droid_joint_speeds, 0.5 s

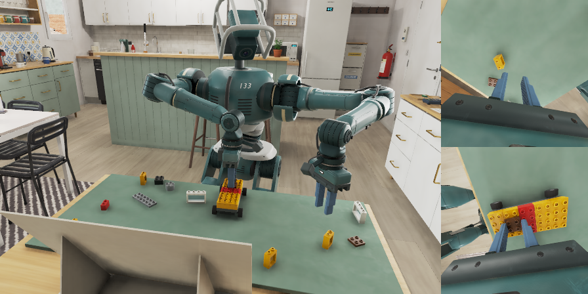R joints 102 -5 -105 87 -77 74 -15, 376 113 82, 0 1 -100, 97 24 1, 30. L joints 113 69 -117 95 -83 84 -23, 452 410 109, -1 1 -100, -73 -68 0, 29. Torso joints 351. Base. Camera 1196 424 546, -86 -37 -36, -40 92 1

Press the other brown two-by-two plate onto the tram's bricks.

[0.09, 0.14, 0.07, 0.12, 0.06, 0.08, -0.04, 0.73, 0.00, 0.09, 0.02, -0.10, -0.02, 0.04, -0.17, 0.73, 0.000, 0.000, 0.000, 0.000]
